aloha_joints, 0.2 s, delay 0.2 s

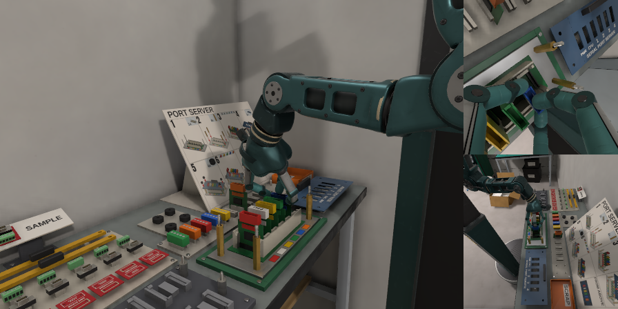R joints 71 -19 116 0 -62 126, 91 -273 94, -46 -28 -84, -82 49 28, 23, tips 0 -27 152, -2 -1 139, -26 15 152. Torso joints 813. Base. Camera 415 270 320, -35 -91 -22, -93 37 -3
[1.243, -0.337, 2.019, -0.005, -1.087, 2.195, 0.16, 0.000, -0.027, 0.152, -0.002, -0.001, 0.139, -0.026, 0.015, 0.152, 0.813, 0.000, 0.000, 0.000]

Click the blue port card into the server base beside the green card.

[1.247, -0.340, 2.045, -0.005, -1.115, 2.194, 0.15, 0.000, -0.028, 0.151, -0.001, -0.001, 0.140, -0.027, 0.015, 0.153, 0.813, 0.000, 0.000, 0.000]
